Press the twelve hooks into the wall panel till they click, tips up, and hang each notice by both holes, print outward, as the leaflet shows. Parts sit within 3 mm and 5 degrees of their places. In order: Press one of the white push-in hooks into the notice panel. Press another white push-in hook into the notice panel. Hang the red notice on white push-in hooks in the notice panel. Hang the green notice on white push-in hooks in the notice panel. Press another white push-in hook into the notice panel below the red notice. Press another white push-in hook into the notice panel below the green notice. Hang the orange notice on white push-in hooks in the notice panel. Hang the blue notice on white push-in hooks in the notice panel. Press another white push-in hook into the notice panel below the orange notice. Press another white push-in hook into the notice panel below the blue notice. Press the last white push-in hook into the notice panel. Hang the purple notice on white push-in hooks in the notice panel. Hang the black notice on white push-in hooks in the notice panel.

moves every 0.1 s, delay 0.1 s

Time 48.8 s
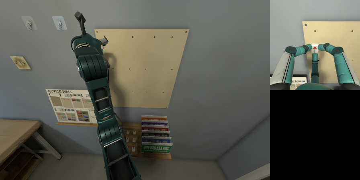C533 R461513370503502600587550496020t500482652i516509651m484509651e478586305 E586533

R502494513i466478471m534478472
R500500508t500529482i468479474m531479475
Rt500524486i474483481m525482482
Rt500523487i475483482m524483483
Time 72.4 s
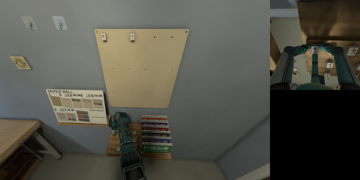C533 R460679364493600500584507447024t500480652i516509652m482511652e498627291 E586533

R500498500t500521489i474485483m526485484
R501491500m525486485
R501482500
R503472499502499500500
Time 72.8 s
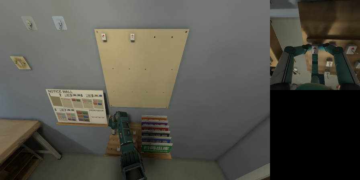C533 R460677364493600500584507447022t500481651i516509651m483510651e498627291 E586533

R506465497505499500500
R513462496509499500500t500522488i473484481m526485483
R518460496512499500500t500525486i470482477m529483479
R521457499514499500500t500528483i467480473m532481475
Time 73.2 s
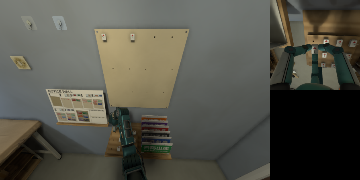C533 R465661363492599511585513449022t500481651i516509651m483510651e500630289 E586533

R521455504514499500500t500529482i465479471m534480474
R521453508514499500500i465479471m533480474
R520452509513499500500i465479471
R520452509513500500500
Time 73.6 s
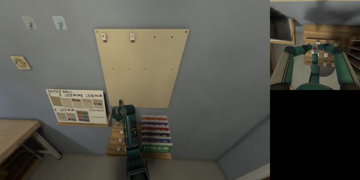C533 R474640366491594532586524454021t500481651i516509651m483510650e504632288 E586533

R520452509513500500500
R521453508513500500500
R521452508514500500500
R520452508514500500500
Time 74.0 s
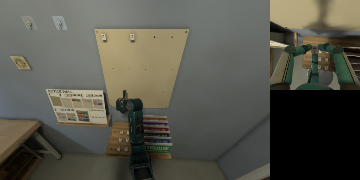C533 R483619370491586551586533460021t500481651i516509651m483510650e508628293 E586533

R521452508513500499500
R521452506513500499500
R520452505514500500500
R520452505514500500500
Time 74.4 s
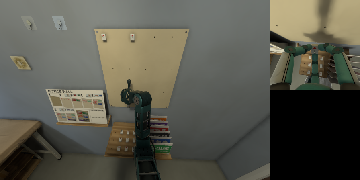C533 R492598374491573567586540468021t500481651i516509651m483510650e513622298 E586533

R520452504513501500500
R520452503514501500500i466479471
R521452501514500499500
R520452500514500499500i466479471m533480475
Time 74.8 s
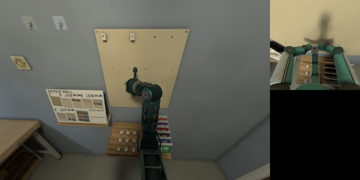C533 R501576376491558581586546476021t500481651i516509651m483510650e519614303 E586533

R520452498514501500500i466479471m533480475
R520452496514501500500i466479471m533480475
R520451495514501499500i466479471m533480475
R519452494514501499500i466479471m532480475
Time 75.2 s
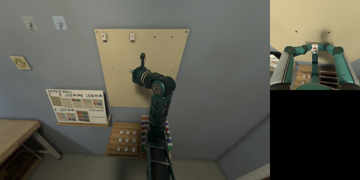C533 R509554375493539592586549486021t500481651i516509651m483510650e526606307 E586533

R519452492514500499500i466479471m532480475
R519452491513500500500i466478471m532480475
R519452492513501500500i466478471m532480475
R519452492514501499500i466478471m532480475
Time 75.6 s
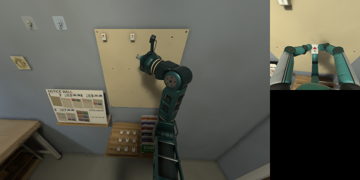C533 R518532372494520598586551495021t500481651i516509651m483510650e534596309 E586533

R519453493514501499500i466478471m532480475
R518455495514501500500i466478471m532480475
R516460498512501500500i466478471m532480475
R510476506507501499500i466478471m532480475
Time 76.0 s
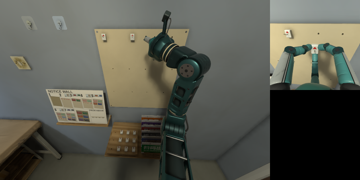C533 R526511370495500600586550504021t500481651i516509651m483510650e542587310 E586533

R503492513i466478471m532480475
R499500510i466478471m532480475
R499501504i466478471m532480475
Ri466478471m532480475
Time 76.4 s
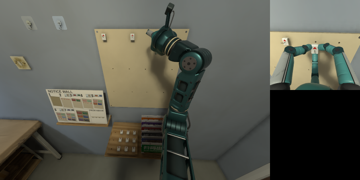C533 R528507374496497600587549505021t500481651i516509651m483510650e543584310 E586533

Ri466478471m532480475
Ri466478471m532480475
Ri466478471m532480475
R499499503500501500500i466478471m532480475
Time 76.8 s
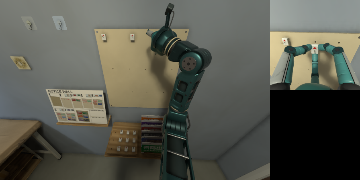C533 R528507374496496600587549506021t500481651i516509651m483510650e543584310 E586533

R499498509500502499500i466478471m532480475
R500497512500502498500i466478471m532480475
R501498512i466478471m532480475
R501500510i466477471m532480475
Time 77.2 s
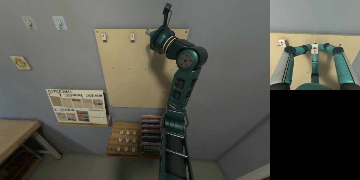C533 R528507378498496600588548503021t500481651i516509651m483510650e542583311 E586533

R500500508i466477471m532480475
R500500506i466477471m532480475
R500499505i466477471m532480475
R500500504i467477471m532480475
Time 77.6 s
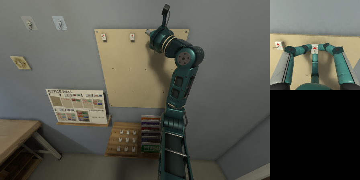C533 R528507381498496600588548504021t500481651i516509651m483510650e541582311 E586533

Ri467477470m532480475
Ri467477470m532480475
R500500500i467477470m532480475
Ri467477471m532480475
R500500502i467477471m532480476
R500499504i467477471m532480476
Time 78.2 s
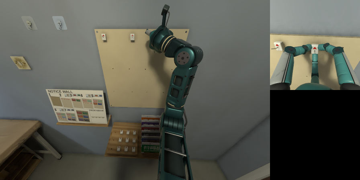C533 R528507382498496600588548504021t500481651i516509651m483510650e540582311 E586533

R500499507i467477471m532480476
R501500509i467477471m532480476
R501500511i467477471m532480476
R501500515i467477471m532480476
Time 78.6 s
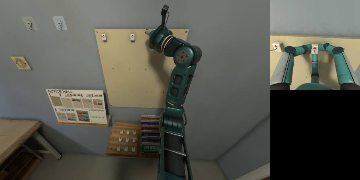C533 R528506384498496600588548504021t500481651i516509651m483510650e540581312 E586533

R501501516m534480474
hold
R500500511
R500500505
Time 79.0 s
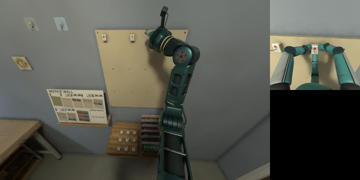C533 R528506386498496600588548504021t500481651i515509651m483510650e539581313 E586533

R500500500
R500500496
R500500494
Rt500526485i468481475m531482477
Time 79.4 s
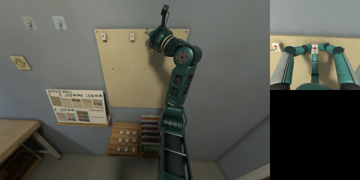C533 R528506383498496600588548503021t500481651i516509651m484509650e540581311 E586533

Rt500528483i465480471m533481474
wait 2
Rt500515492i480489488m519489489
Rt500499500i499500500m501500500
Ri501500500m499500500
R500499495t500499500i501501500m499501500
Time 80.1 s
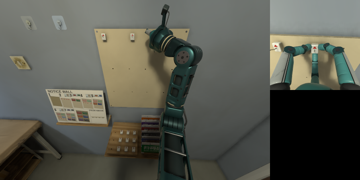C533 R528507383498497600588548503022t500480651i516509652m483510651e540581311 E586533

Rt500499499i501500499m499501499
Rt500498499i501501499m498501499
Rt500497500i502501500m498501500
Rt500499500i502501500m498501500
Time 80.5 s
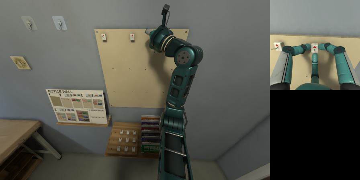C533 R528506382498496600588548504027t500478651i518510651m481511651e540581311 E586533

R499500492t500498501i504502501m498501501
R499500478t500498501i504502501m497501501
R497508470498500500500t500497501
R494524469493500500500t500498501m498501501
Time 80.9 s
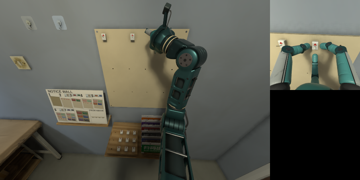C533 R528506378498496600588548504033t500475651i522512652m479512651e541582310 E586533

R491538476489500501500
R488546483486500501500
R485549489485500500500
R483550491484500500500
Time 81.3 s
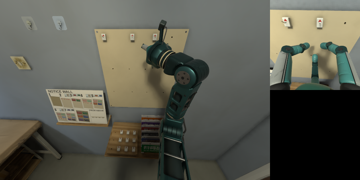C533 R523524366498513599587548495037t500473652i523513652m477513652e541590309 E586533

R483550492484500501500
R483549493485500501500
R483549494485500501500
R482550494484500501500
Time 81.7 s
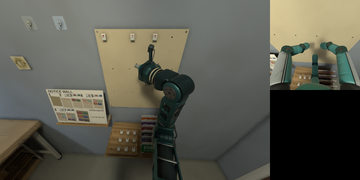C533 R516547363498535594587547484037t500473652i523513652m477513652e534600308 E586533

R481550493484500501500
R481549492484500500500
R482548492484500500500
R482549492484500501500
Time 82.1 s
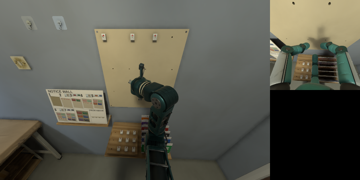C533 R508570359498556583587542474037t500473652i523513652m477513652e525610305 E586533

R481549491484500501500
R481549490485500500500
R481548490485500500500
R481548489484500501500
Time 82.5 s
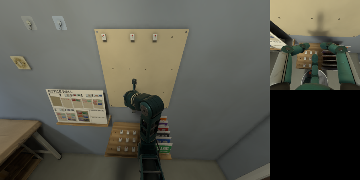C533 R500592354498573568586536464037t500473652i523513652m477513652e517620300 E586533

R481548488484500501500
R481548487485500500500
R481548487485501500500
R481548486485501500500
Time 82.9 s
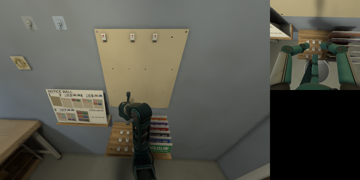C533 R492611349497586551586528458037t500473652i523513652m477513652e511629292 E586533

R481548486485501500500
R481548485486501500500
R482548485486500500500
R482547484486500500500
